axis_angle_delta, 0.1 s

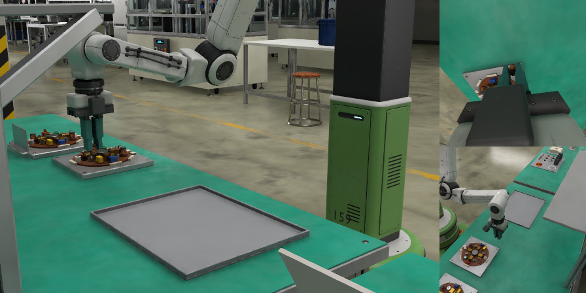R 710 -183 92, 0 0 -100, 100 -2 0, 14. Base. Camera 1264 1003 411, -60 -76 -25, -78 62 -1

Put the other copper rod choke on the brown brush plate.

position: -1.1 -5.5 0.0; rotation: -0.87 -0.17 -0.46 0.1; gripper: 0.0
base: 0.0 0.0 0.0
